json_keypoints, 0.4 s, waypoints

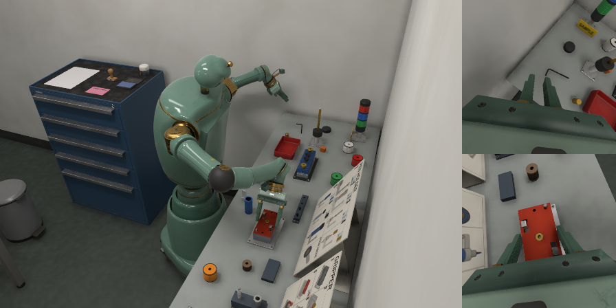R 495 -309 60, -2 -62 -79, -100 3 1, 69. L 341 528 150, 59 27 -76, 42 -91 1, 19. Base. Camera 788 -1327 1157, -32 74 -59, 93 37 -4
{"right": {"points": [497.5, -235.1, 153.9, 539.6, -310.4, 59.3, 450.3, -308.1, 59.9]}, "left": {"points": [270.0, 496.2, 241.2, 349.1, 510.6, 150.1, 332.9, 545.7, 149.7]}, "base": [0.0, 0.0, 0.000]}

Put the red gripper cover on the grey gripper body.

{"right": {"points": [497.1, -235.9, 152.1, 546.6, -310.3, 56.8, 443.3, -308.5, 57.8]}, "left": {"points": [269.7, 496.1, 241.8, 348.9, 510.5, 150.7, 332.7, 545.6, 150.4]}, "base": [0.1, 0.5, 0.000]}
